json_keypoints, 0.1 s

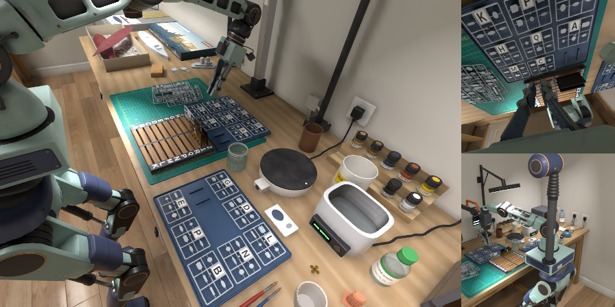R 585 131 919, -45 0 -89, -1 -100 1, 14. Base. Camera 202 -572 1338, 42 60 -68, 85 -52 6
{"arm": {"points": [639.1, 130.6, 1025.6, 584.9, 147.7, 918.6, 584.5, 113.7, 918.8]}, "base": [0.0, 0.0, 0.000]}

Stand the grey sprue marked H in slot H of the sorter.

{"arm": {"points": [638.3, 129.9, 1026.1, 584.0, 147.1, 919.1, 583.6, 113.1, 919.2]}, "base": [32.1, 12.9, 0.000]}
